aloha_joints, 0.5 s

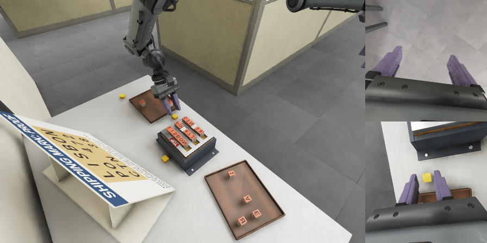R joints -20 78 -111 106 74 -22 -98, -46 -481 47, 43 -15 -89, -33 -94 0, 34. L joints 35 -16 -35 72 23 -111 15, 531 -57 217, 0 0 -100, 0 100 0, 94. Torso joints 581. Camera 257 -915 561, -34 57 -74, 87 50 -2
[0.608, -0.280, -0.603, 1.256, 0.401, -1.931, 0.267, 1.00, -0.342, 1.357, -1.933, 1.857, 1.288, -0.388, -1.715, 0.36, 0.581]

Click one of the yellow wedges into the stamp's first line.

[0.608, -0.279, -0.604, 1.257, 0.401, -1.932, 0.268, 1.00, -0.336, 1.335, -1.922, 1.823, 1.266, -0.398, -1.696, 0.36, 0.581]
